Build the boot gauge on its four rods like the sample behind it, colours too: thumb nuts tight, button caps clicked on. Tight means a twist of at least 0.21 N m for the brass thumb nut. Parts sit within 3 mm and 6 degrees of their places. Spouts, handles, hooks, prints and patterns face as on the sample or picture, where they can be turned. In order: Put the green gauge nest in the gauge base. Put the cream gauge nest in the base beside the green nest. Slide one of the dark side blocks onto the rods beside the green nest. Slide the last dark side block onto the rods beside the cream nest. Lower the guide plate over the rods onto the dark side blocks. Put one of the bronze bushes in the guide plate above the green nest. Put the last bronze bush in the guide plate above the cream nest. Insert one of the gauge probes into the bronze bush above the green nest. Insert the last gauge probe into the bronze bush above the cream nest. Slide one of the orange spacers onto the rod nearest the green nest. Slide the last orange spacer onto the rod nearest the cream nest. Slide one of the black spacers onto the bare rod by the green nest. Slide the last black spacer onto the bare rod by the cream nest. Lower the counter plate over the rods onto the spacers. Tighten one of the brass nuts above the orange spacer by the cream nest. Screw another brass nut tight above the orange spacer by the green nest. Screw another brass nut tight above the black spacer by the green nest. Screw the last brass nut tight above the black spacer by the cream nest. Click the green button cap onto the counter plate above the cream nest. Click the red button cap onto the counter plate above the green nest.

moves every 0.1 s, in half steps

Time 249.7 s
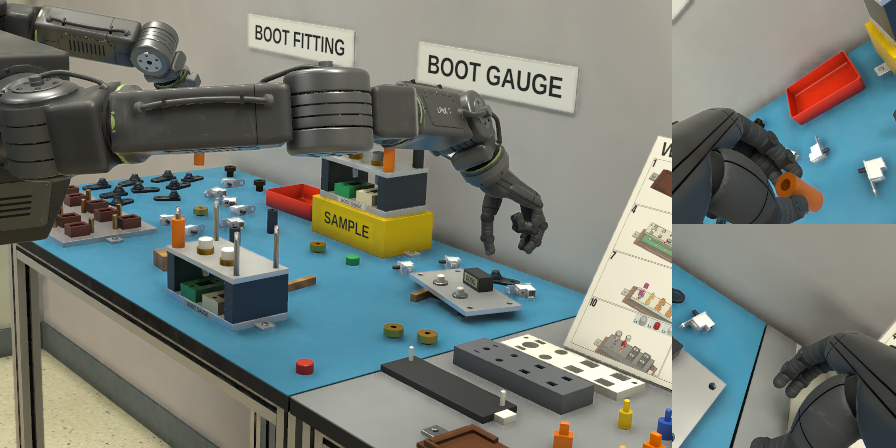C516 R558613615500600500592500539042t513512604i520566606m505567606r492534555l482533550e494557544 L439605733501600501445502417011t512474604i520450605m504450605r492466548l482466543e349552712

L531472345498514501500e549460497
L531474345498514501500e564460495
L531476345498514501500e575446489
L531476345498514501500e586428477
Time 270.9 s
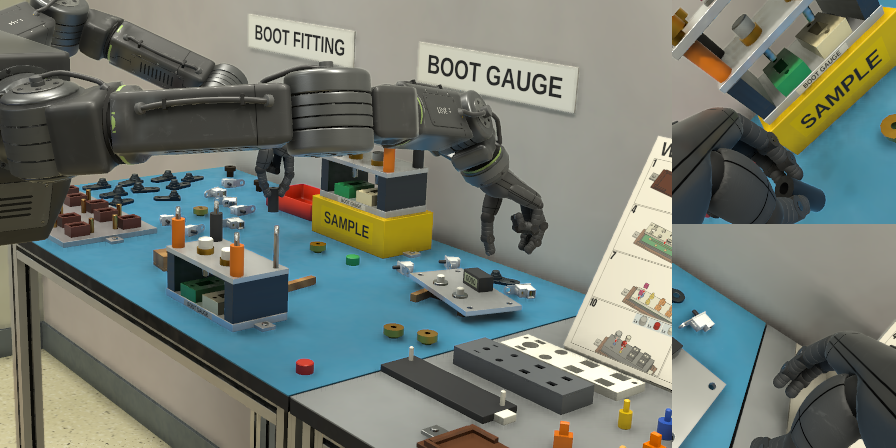C516 R558613615500600500592500539042t513512604i520566606m505567606r492534555l482533550e494557543 L473621717500600500418500442011t513475604i520452605m506450606r492466550l482467545e382551709

L507434354t501484495i499507497m499510495r500499498l500499498e533456478
L508440352t501483494e544456472
L507444350e551454465
L507448347m500510495r499499499l500499499
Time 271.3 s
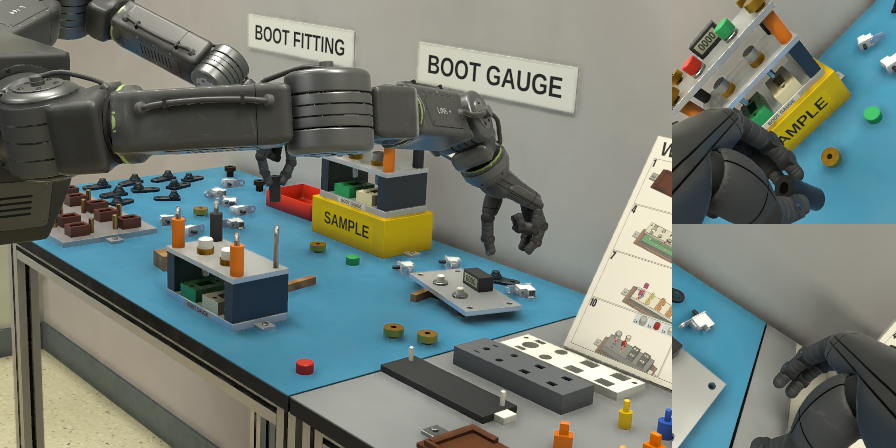C516 R558613615500600500592500539042t513512604i520566606m505567606r492534555l482533550e494556544 L474609690500600501418501442010t513474604i521452605m505450605r492465548l482466543e388543705

L507450347
L506452345
L506454345e574446429
L506458345e576444416
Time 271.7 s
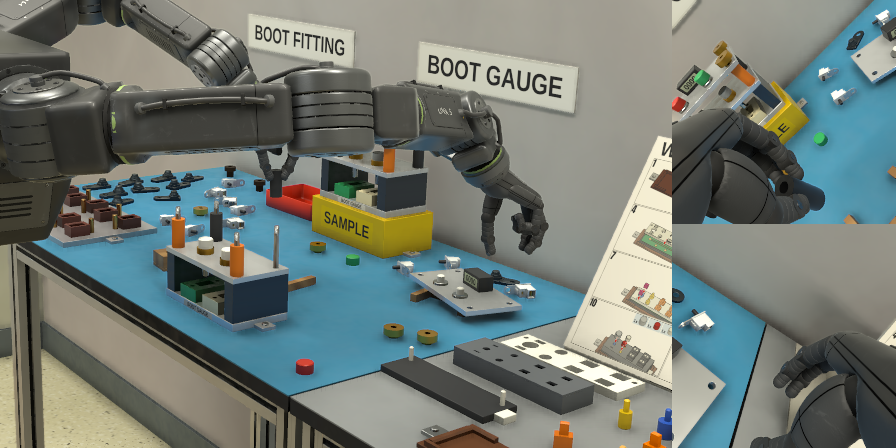C516 R558613615500600500592500539042t513512604i520566606m505567606r492534555l482533550e494556544 L476601665500600501418501442010t513474604i521452605m505450605r491465547l482465543e399536697

L506462345
L506468345
L507472347
L507482350
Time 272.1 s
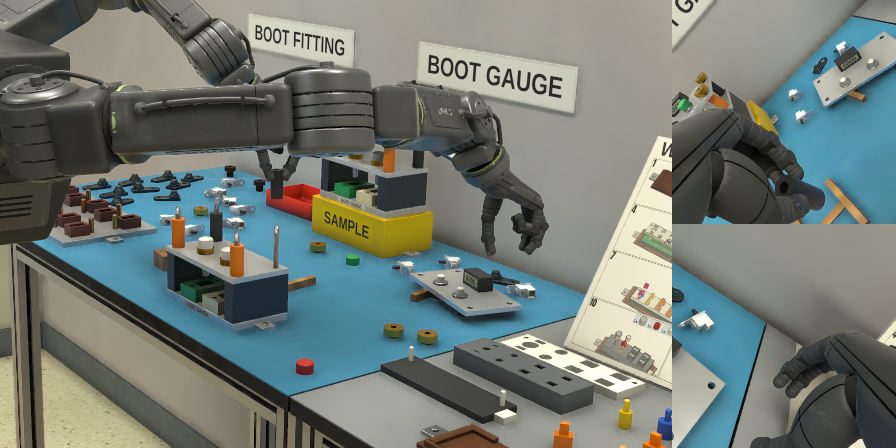C516 R558613615500600500592500539042t513512604i520566606m505567606r492534555l482533550e494556544 L478596639500600501418500442010t513474604i521452605m505450605r491465547l482465543e411529681

L506492360t500484495i498507498m500511495r500499500e566494399
L502512390e552506418
L501524427e541522448
L498524464e526526480
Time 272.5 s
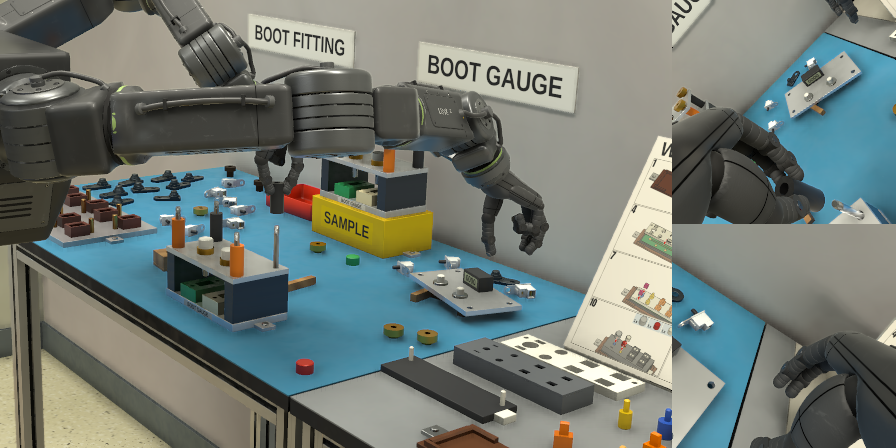C516 R558613615500600500592500539042t513512604i520566606m505567606r492534555l482533550e494557544 L479596619500600501418500442010t513475604i520453605m506450605r491464547l482465542e421529667

hold
Lt499488497i499503499m499508497
hold
Lt500488496m499508496
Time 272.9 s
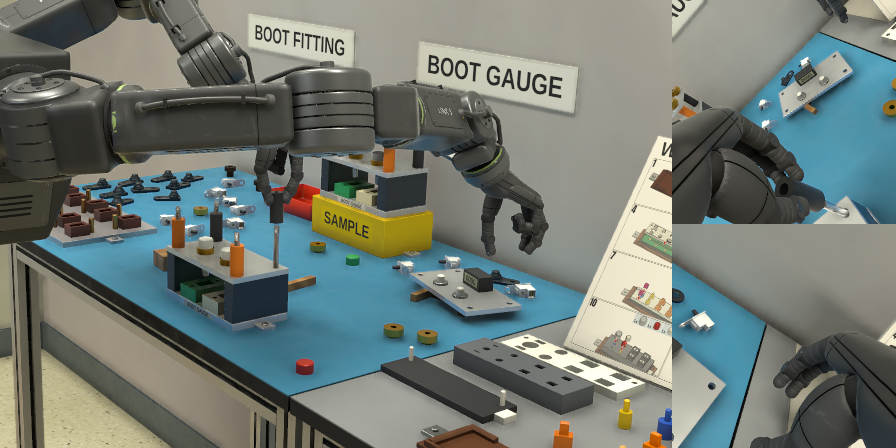C516 R558613615500600500592500539042t513512604i520566606m505567606r492534555l482533550e494556544 L479598618500600500418500442011t512475605i520453605m505449606r491464547l482465542e422531666

hold
hold
hold
L498500504
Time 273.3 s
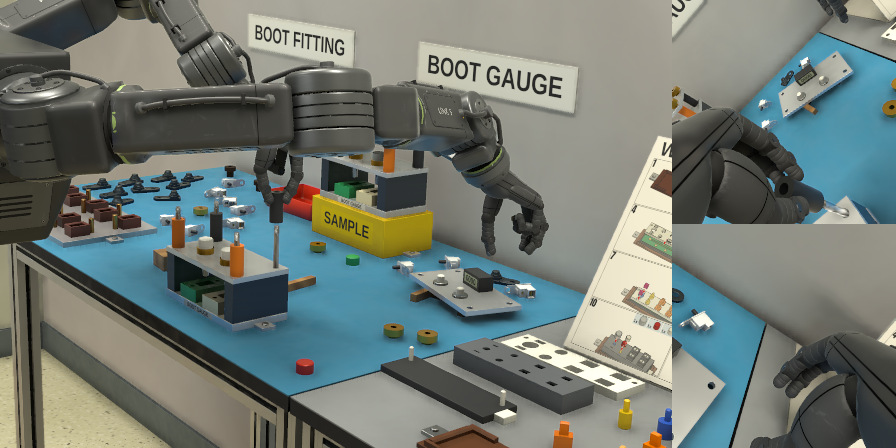C516 R558613615500600500592500539042t513512604i520566606m505567606r492534555l482533550e494556544 L479598618500600500418500442011t512475604i520453605m505450605r491464547l482465542e422531666

hold
hold
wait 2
L497500499504500500500
L499502498507500500500
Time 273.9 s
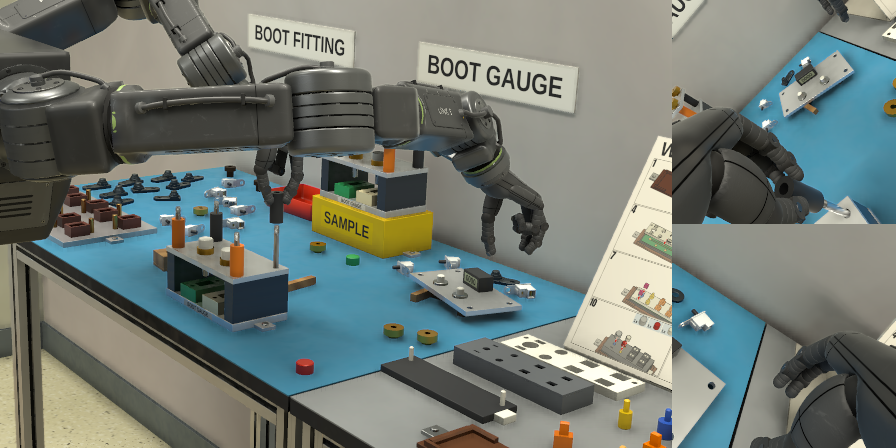C516 R558613615500600500592500539042t513512604i520566606m505567606r492534555l482533550e494556544 L479599618500600501418501442011t512475604i520453605m505450605r491464547l482465542e422531666

L498502497
L499504498
L497506499
L496508500
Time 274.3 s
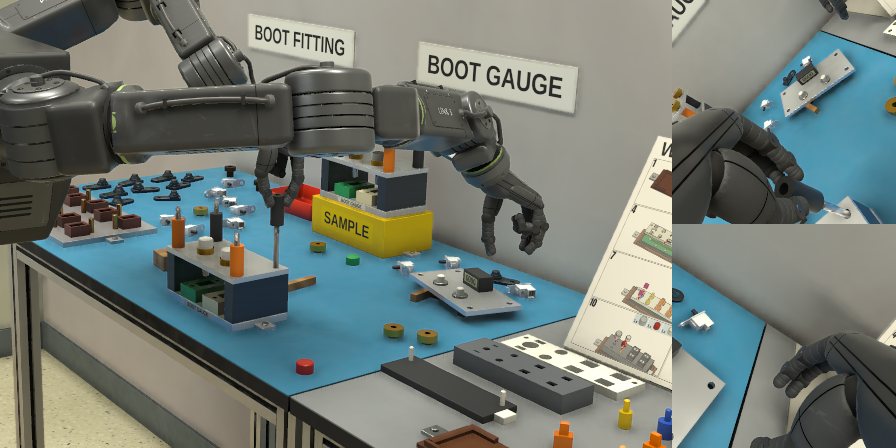C516 R558613615500600500592500539042t513512604i520566606m505567606r492534555l482533550e494556544 L479599618500600504418502442011t512475604i520453605m505450605r491464547l482465542e423531665

L496510500
L497510499
L497512499
L498512501
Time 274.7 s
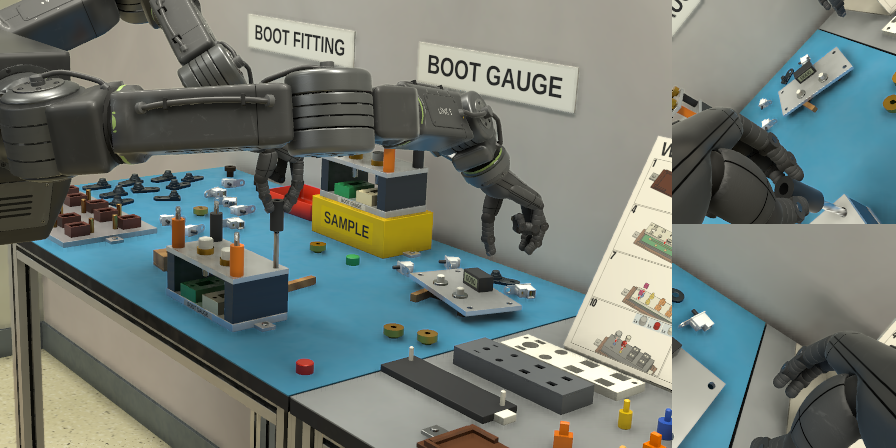C516 R558613615500600500592500539042t513512604i520566606m505567606r492534555l482533550e494556544 L479601618500600504418502442011t512475604i520453605m505450605r491464547l482465542e423532665

L497512502
L497510502
hold
hold
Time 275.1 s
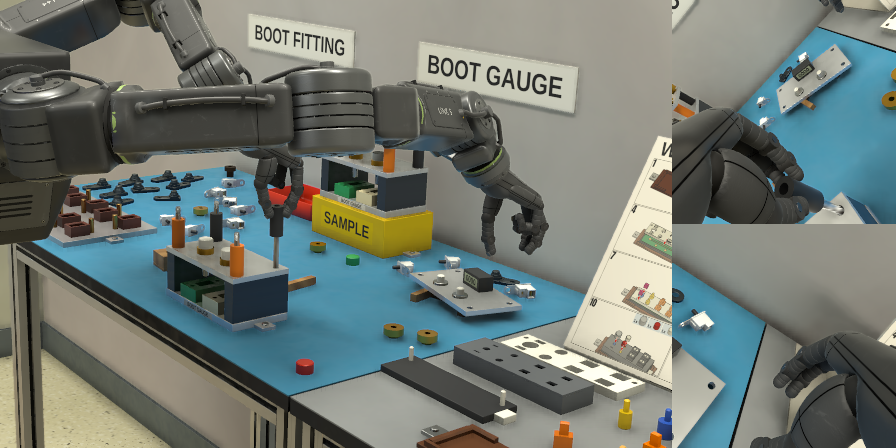C516 R558613615500600500592500539042t513512604i520566606m505567606r492534555l482533550e494556544 L479603618500600504418502442011t512475604i520453605m505450605r491464547l482465542e424533665

L497500499
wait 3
L497506502
L497516502
L497528502e511528503
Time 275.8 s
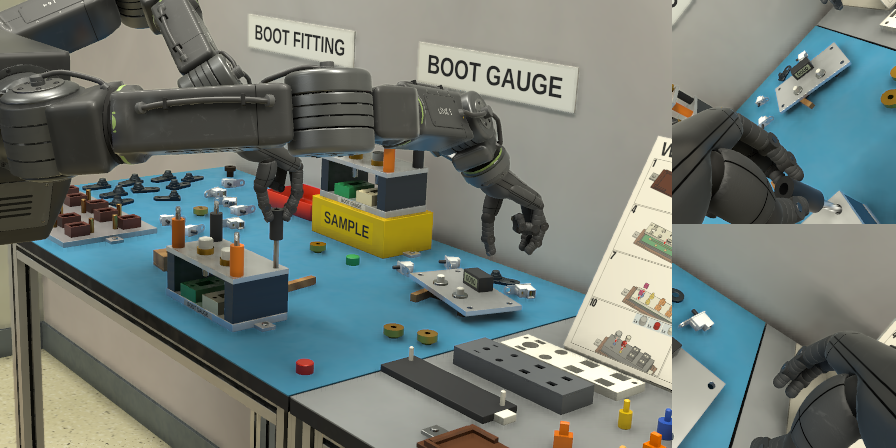C516 R558613615500600500592500539042t513512604i520566606m505567606r492534555l482533550e494556544 L479605618500600504418502442011t512475604i520453605m505450605r491464547l482465542e424534665

L497538499
L497542499
L498540501
L497532502e510528501
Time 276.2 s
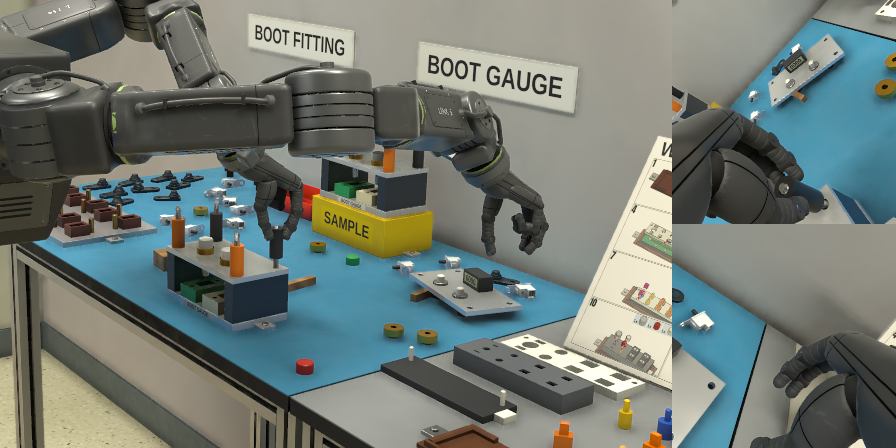C516 R558613615500600500592500539042t513512604i520566606m505567606r492534555l482533550e494556544 L479612618500600504418502442011t512475604i520453605m505450605r491464547l482465542e426538665

L496524500t500491498i499503499m500506497
L496516500t500497499i500501499m500502499
L497510499t500501500i500499500m500499500
Lt500501500i500499500m500499500
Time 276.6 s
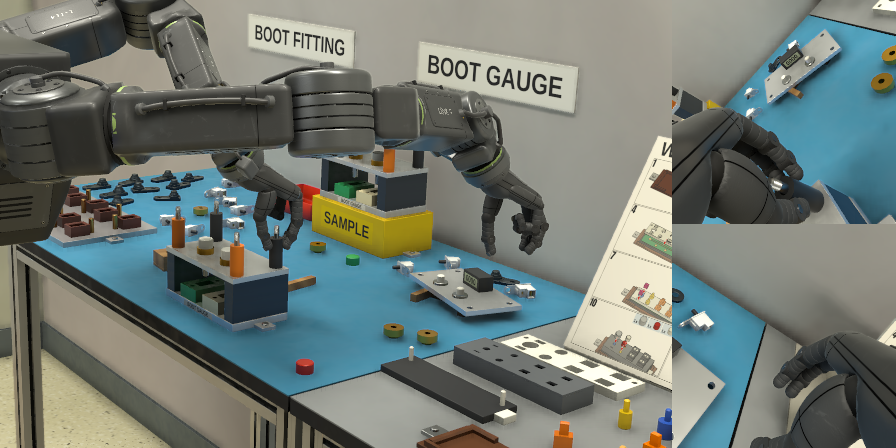C516 R558613615500600500592500539042t513512604i520566606m505567606r492534555l482533550e494557544 L479615618500600504418502442014t512476604i520451605m505448606r491464547l482465542e427541665

Lt500502500i500498500m500498500
Lt500502500i500497500m500498500
Lt500505500i500493500m500493500r500501501l500501501
Lt500506500i500490500m500492500r500500503
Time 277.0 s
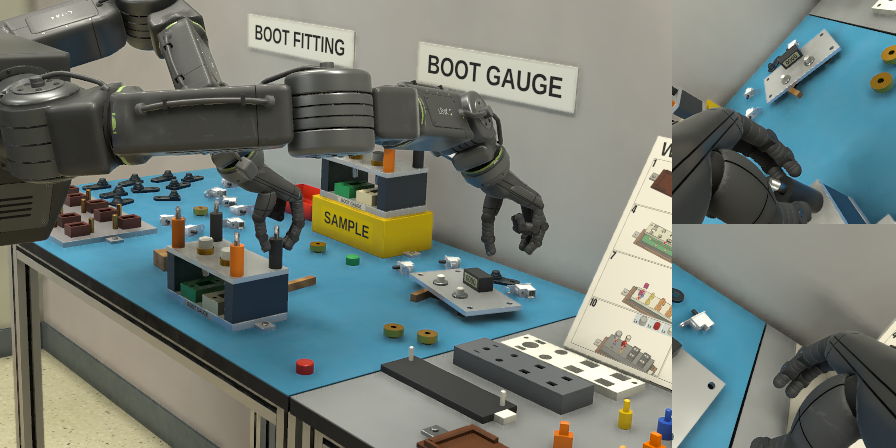C516 R558613615500600500592500539042t513512604i520566606m505567606r492534555l482533550e494557544 L479615618500600504418502442019t512479604i520448605m505445606r491464547l482465543e427541665

L497496502t500503500r500502505l500501503
L497480502i500495500r500501503
L498460504t501500500r500502503l501501505
L500438512r500501503e482464508
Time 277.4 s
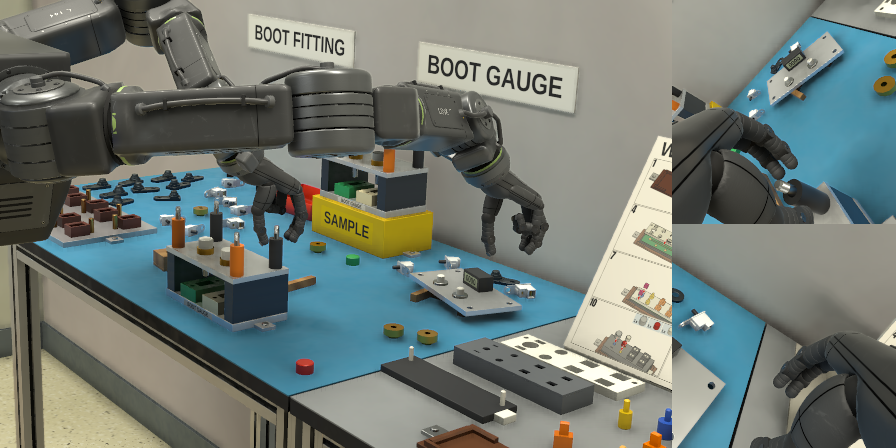C516 R558613615500600500592500539042t513512604i520566606m505567606r492534555l482533550e494557544 L479611618500600504418502442030t512482604i520440605m505439606r491466552l482467547e427540665

L503430528t501502500i500497500m500498500e473454518
L508448565t500506500i500494500m500494500e461444528
R497498502 L512474600r500500501l500500501e451444538
R492492518 L517502627r500500501l500500501e451466554
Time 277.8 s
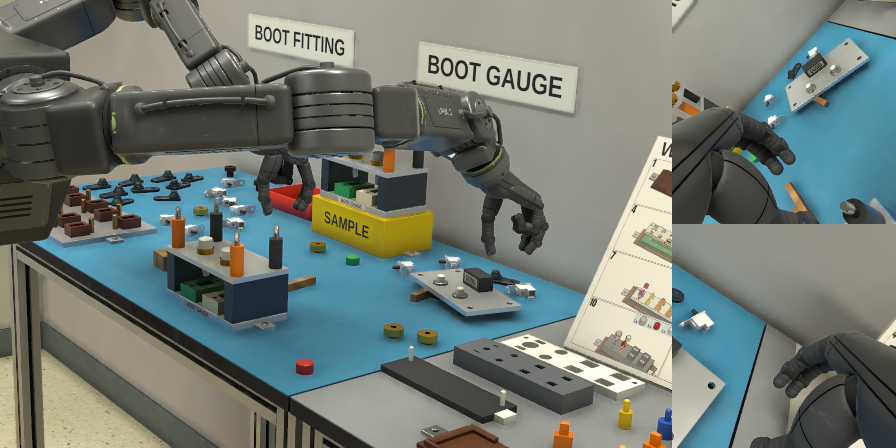C516 R558613615500600500592500539042t513512604i520566606m505567606r492534555l482533550e494556544 L481604629500600504418502443040t512487604i520434605m505434606r491467555l482467549e421532670

R489490541 L518520638497500499500e455504573
R482502580500502500500 L518532640e461534583
R476524614 L518540640e462544581
R471548633 L518544640e464544570
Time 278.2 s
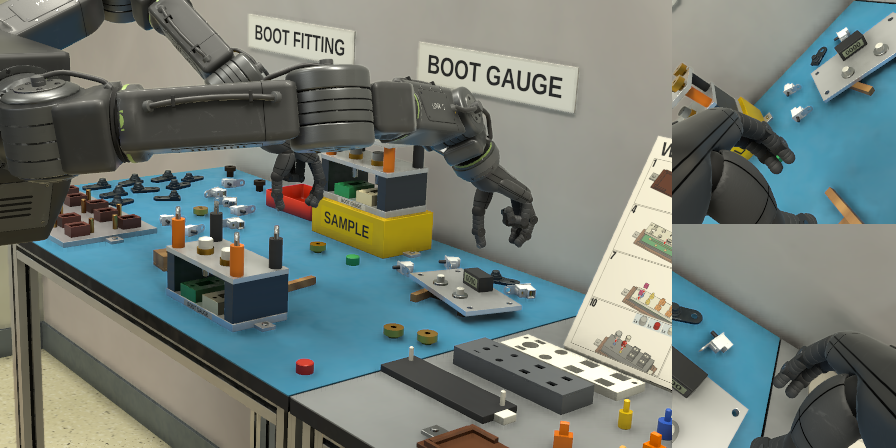C516 R556614629500600500593500538042t513512604i520566606m505567606r492534555l482533550e494557553 L485609652499600502418501443042t512488604i520434605m505433606r491467555l482467550e413534682

R472562630500500500500 L518548638499500498500e467544561
R477562602 L517550636e470548555
R482554568 L516552634499500498500e473550548
R488536535 L518556633e478552541
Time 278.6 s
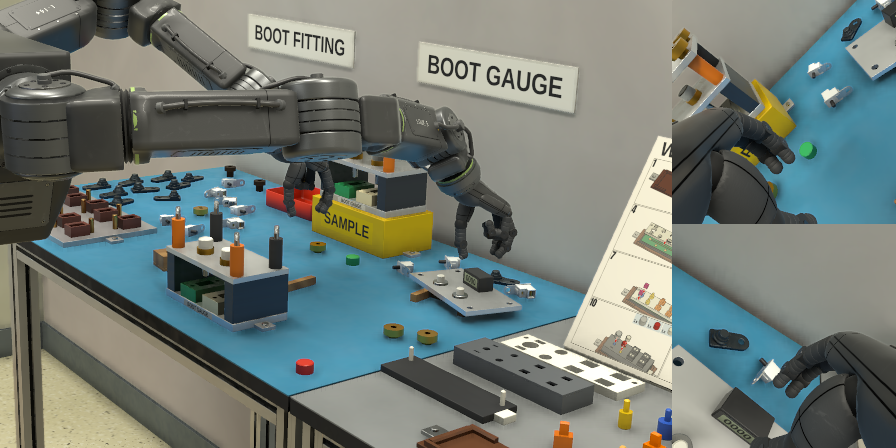C516 R552624645499600500592501538042t513512604i520566606m505567606r492534555l482533550e492564572 L488618675500600501418500443042t512488604i520434605m505433606r491467555l482467550e408541692

L519556631499500498500e481566539
L517558624e484574535
L514560615
L512554591
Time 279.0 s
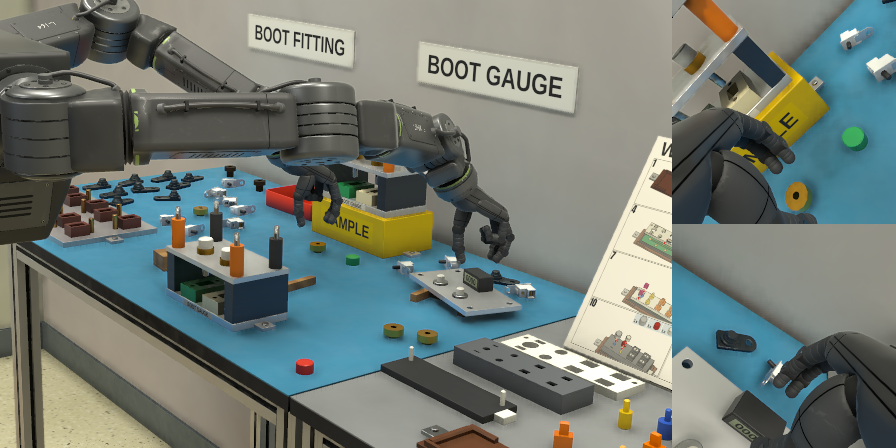C516 R552626646500600500592500538042t513512604i520566606m505567606r492534555l482533550e491565574 L491628695500600500418500443042t512488604i520434605m505433606r491467555l482467550e404551698

L507544563500498500500
L504526530
L500512512
hold
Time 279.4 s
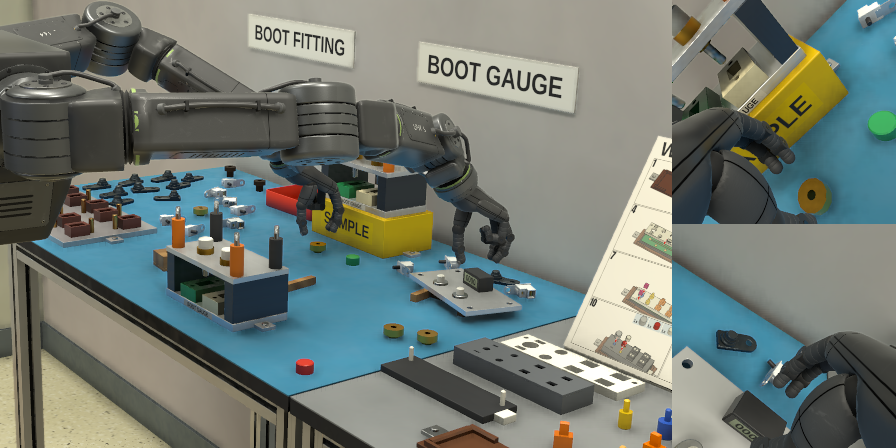C516 R552626646500600500592500538042t513512604i520566606m505567606r492534555l482533550e491565574 L492632701499600500418500442042t512488604i520434605m505433606r491467555l482467550e404557699

hold
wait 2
L500498496
L500498493
hold
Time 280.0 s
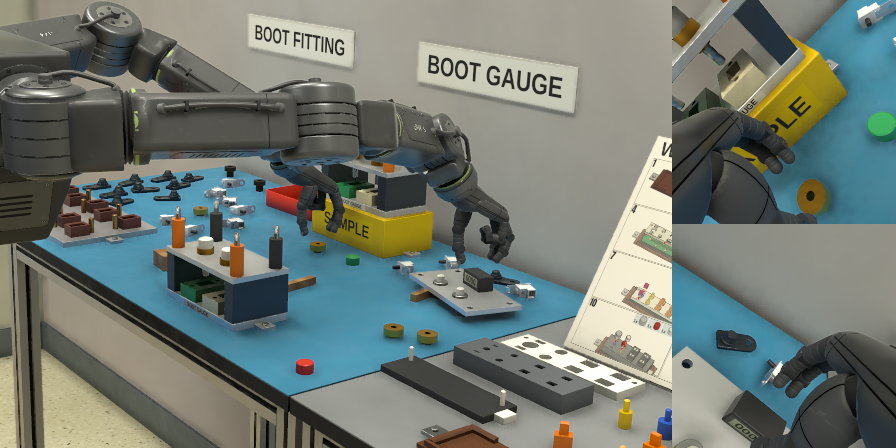C516 R552626646500600500592500538042t513512604i520566606m505567606r492534555l482533550e491565574 L492632701500600500418500442042t512488604i520434605m505433606r491467555l482467550e405557699

hold
hold
hold
R498512497
R498526497
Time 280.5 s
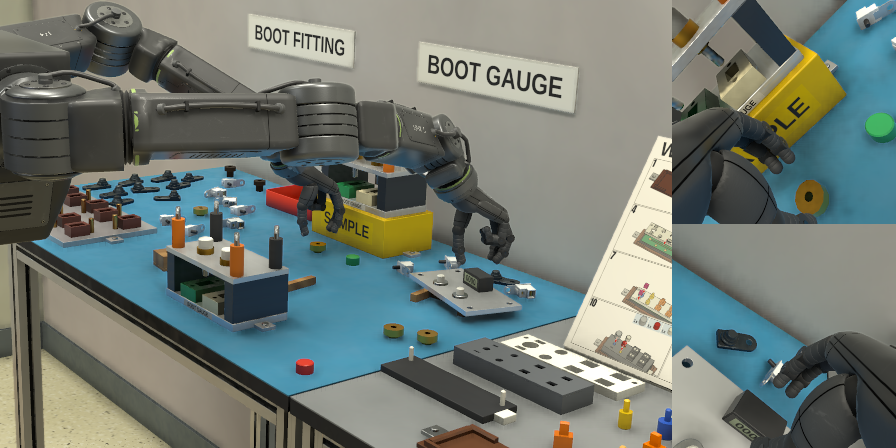C516 R552626646500600500592500538042t513512604i520566606m505567606r492534555l482533550e491565574 L492632701500600500418500442042t512488604i520434605m505433606r491467555l482467550e405557699

R496538498
R496540498t500503500i500497500m500497500
R496534498t500505500i500495500m500495500
R496524498i500494500m500495500
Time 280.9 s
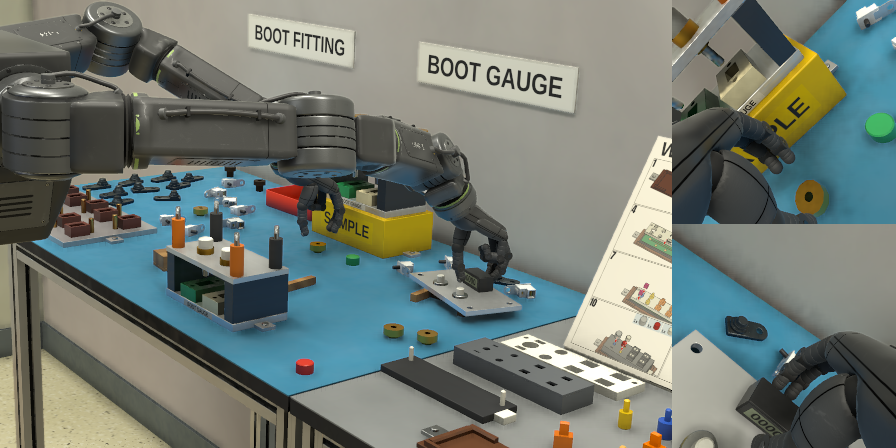C516 R552633646500600500592500538036t513515604i520563606m505563606r492534555l482533550e490569575 L492632701500600500418500442042t512488604i520434605m505433606r491467555l482467550e405557699

R497512499t500504500i500494500m500495500
Rt500504500i500494500m500495500
Rt500504500i500494500m500494500
Rt500504500i500499500m500494500
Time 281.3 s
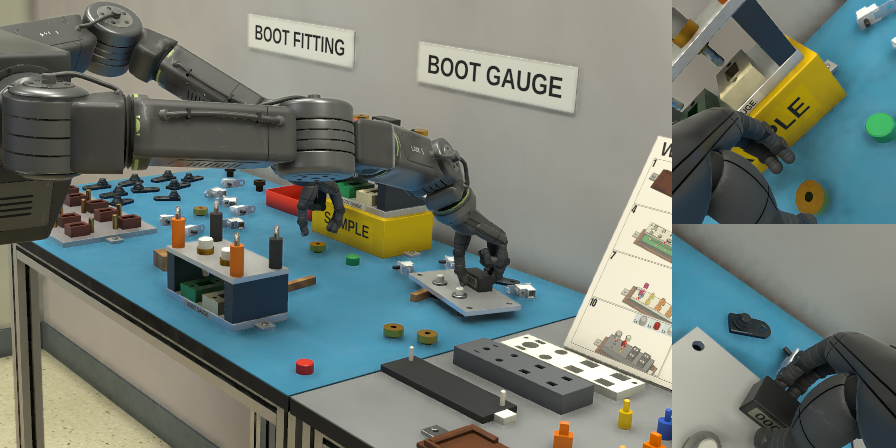C516 R552634646500600500592500538025t513520605i520557606m505558606r492534555l482533550e490570575 L492632701500600500418500442042t512488604i520434605m505433606r491467555l482467550e405557699

Rt500504500m500500499
Rt500504500
Rt500505500
Rt500506499i500495499m500496499
Rt501517494i499489497m500490497r500500498l500500498
Rt503528488i498483495m500485495
Rt503530486i498483494m500485494r500500498l500500498
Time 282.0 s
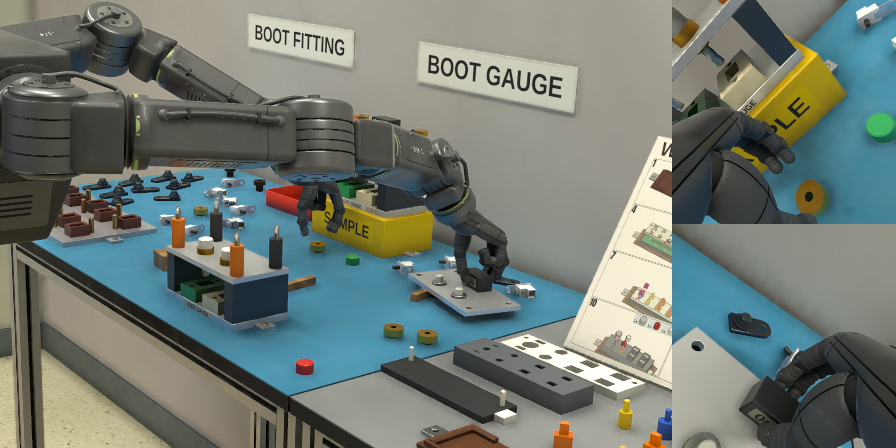C516 R552635646500600500592500538019t513524604i520556605m505556605r492534553l482533548e490570575 L492632701500600500418500442042t512488604i520434605m505433606r491467555l482467550e405557699

Rt503530486m499485494r500500498l500500498
R496496498r500500498
R496492498m499485494r500500498l501500498
R496484498r500500498
R496474498
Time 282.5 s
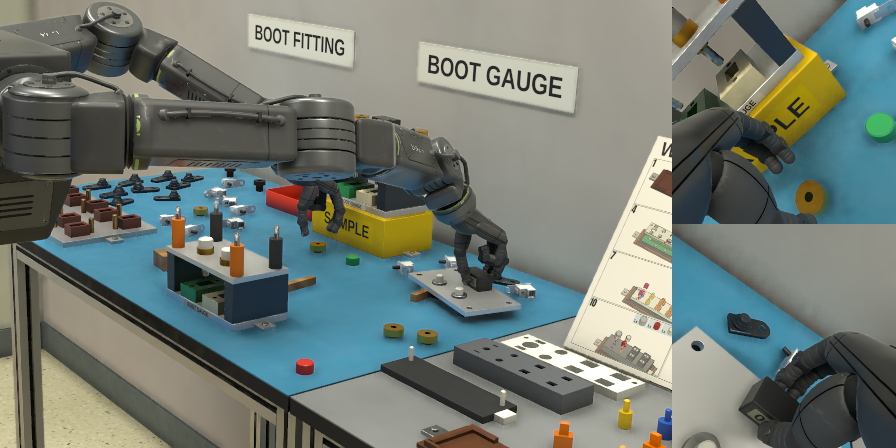C516 R552634646500600500592500538019t513524604i520556605m505556605r492534551l483533546e490570575 L493632701500600500418500442042t512488604i520434605m505433606r491467555l482467550e405557699

R489460497r500500498l500500498
R478448494
R458436492500498500500e511452471
R439430487498496501500t504530486r500501498l500501499
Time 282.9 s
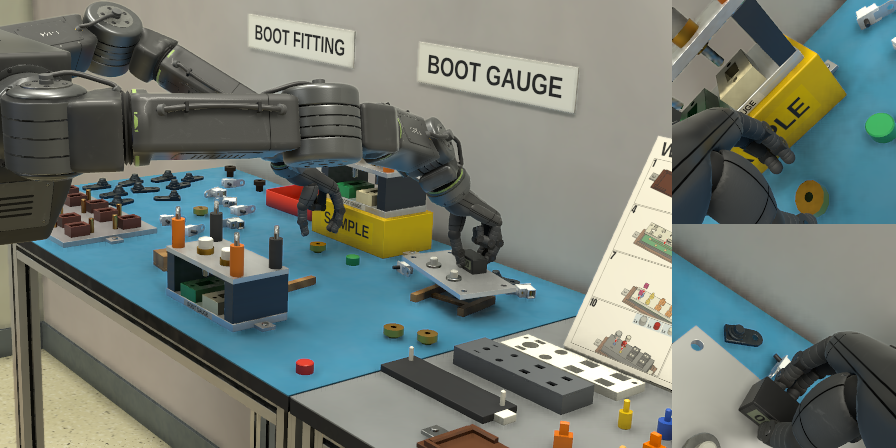C516 R549626645500600500592500539019t513524604i520556605m506556605r492534549l482533544e492565571 L492632701500600500418500442042t512488604i520434605m505433606r491467555l482467550e405557699

R416430484498494501500
R401432482498492501500
R391436481500490500500
R386438479500490500500e500450449
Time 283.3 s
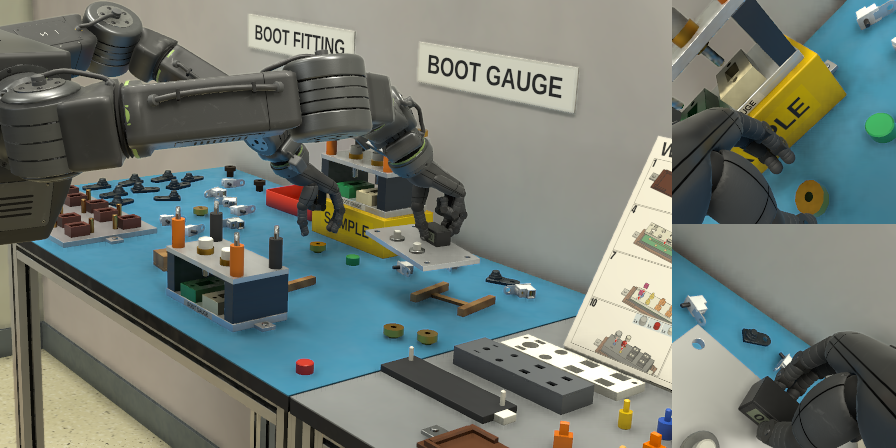C516 R533615643501600500590499543019t514524604i520556605m506556605r492535548l482534544e493555561 L492632701500600500418500442042t512488604i520434605m505433606r491467555l482467550e405557699

R381442479499488503500e498454457
R381446479499488503500e495456464
R379448480499488503500e494464471
R380452478498488501500e493466476
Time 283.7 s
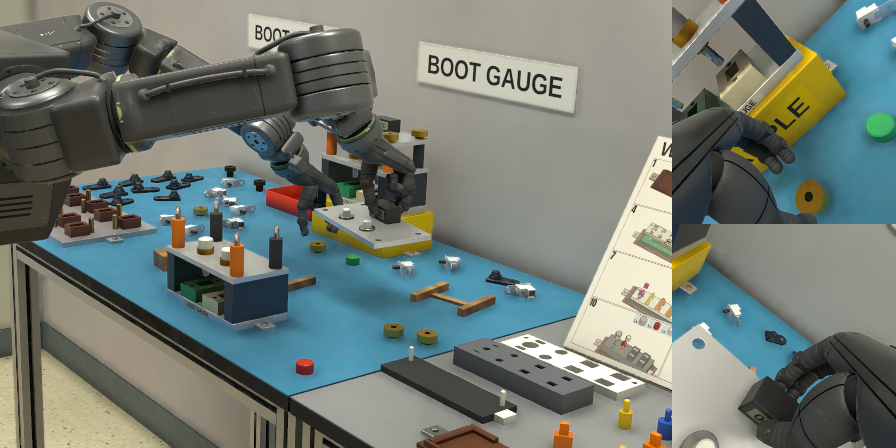C516 R516608640501600501588499548019t514524604i520556605m506556605r492535548l482534544e493548554 L492632701500600500418500442042t512488604i520434605m505433606r491467555l482467550e405557699

R378454479498488501500e493470483
R378456479498488501500e487454489
R377458480499488503500e480440498
R377462480499488503500e472424507
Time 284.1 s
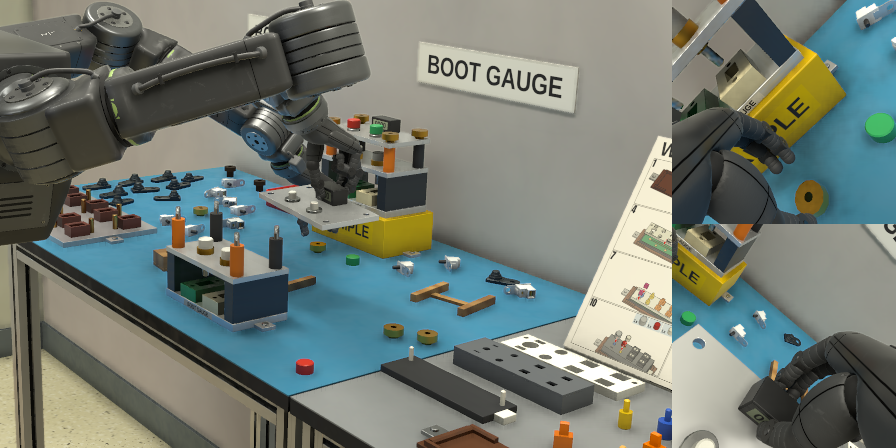C516 R494600636501600501584499554019t514524604i520556605m506555605r492535548l482534544e491541550 L492632701499600500418500442042t512488604i520434605m505433606r491467555l482467550e405557699

R374468479498488501500e470426513
R374474479498490501500e464424521
R376484478498490501500e467438526
R383494478498490501500e465442535
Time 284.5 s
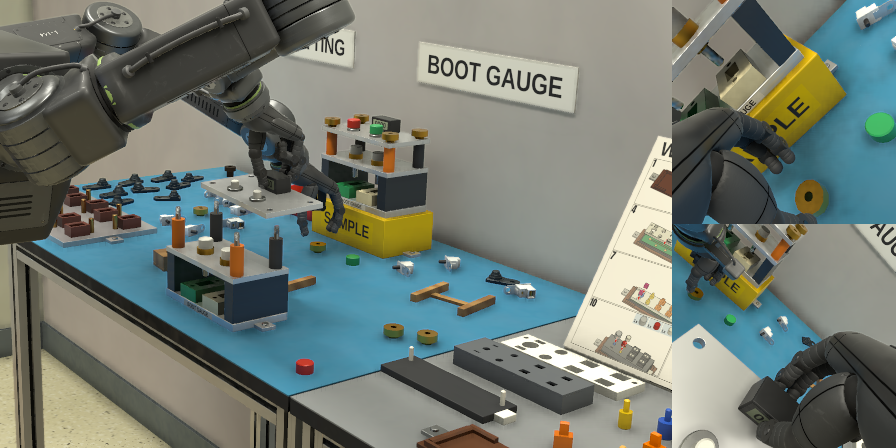C516 R474596633501600501581499559019t514524604i520556605m506555605r492535548l482534544e485528553 L492632701500600500418500442042t512488604i520434605m505433606r491467555l482467550e405557699

R409512484e469456539
R440526489e479474535
R471524494e491490524
R486512496e497500511
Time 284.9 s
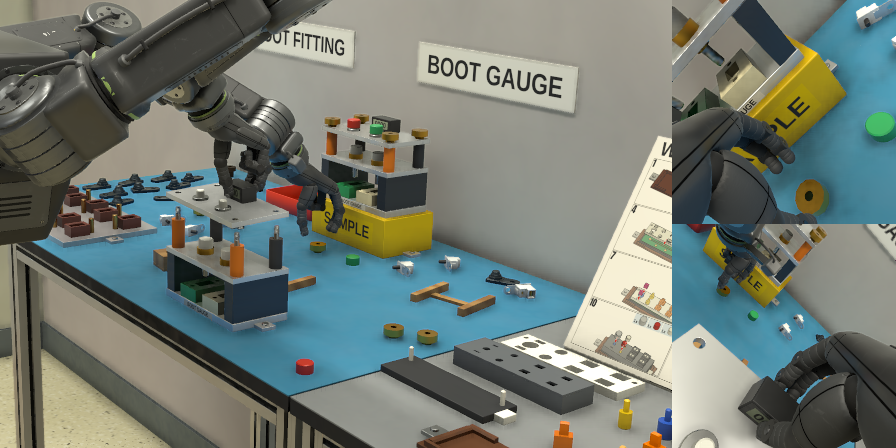C516 R465600632501600500579499561019t514524604i520556605m506555605r492535548l482534544e482523559 L492632701500600500418500442042t512488604i520434605m505433606r491467555l482467550e405557699

R495502496499500503500e499500503
R496498498
hold
hold
R500500500498500501500
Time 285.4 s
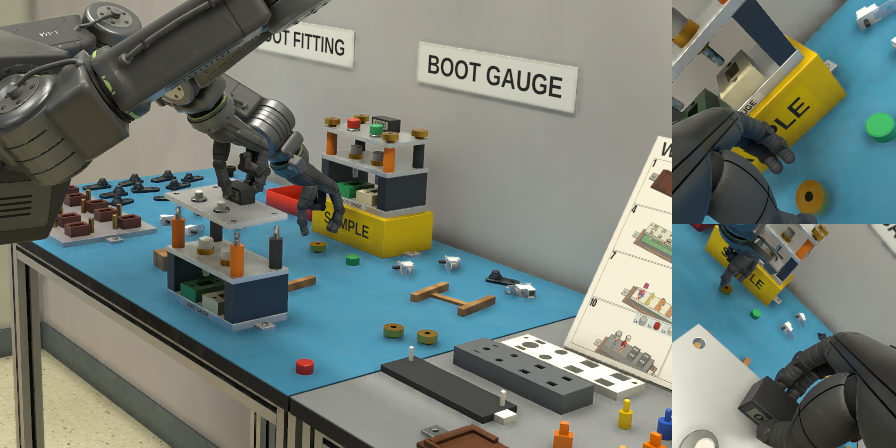C516 R464600632500600500579500561019t514524604i520556605m506555605r492535548l482534544e481523559 L492632701500600500418500442042t512488604i520434605m505433606r491467555l482467550e405557699

R501504502495498503500
R504506502493496504500
R501508502
R500510500
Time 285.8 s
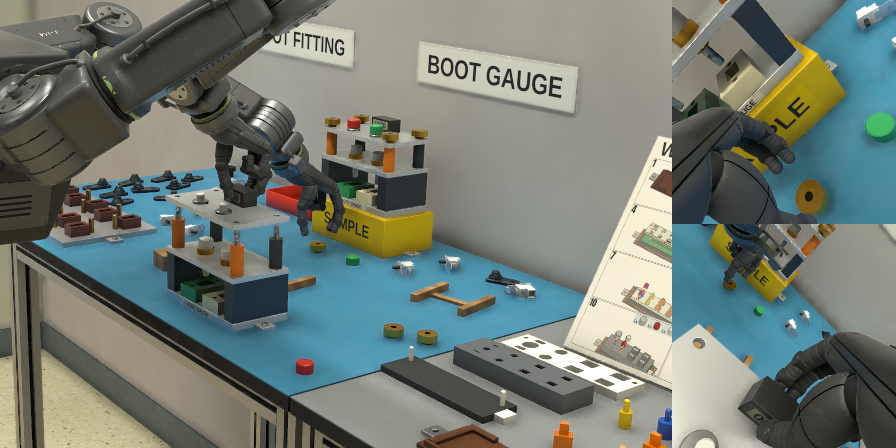C516 R465602632498600497578503562019t514524604i520556605m506555605r492535548l482534544e482524560 L492632701500600500418500442042t512488604i520434605m505433606r491467555l482467550e405557699

R497510499
R499508498
R499508498
R499510498
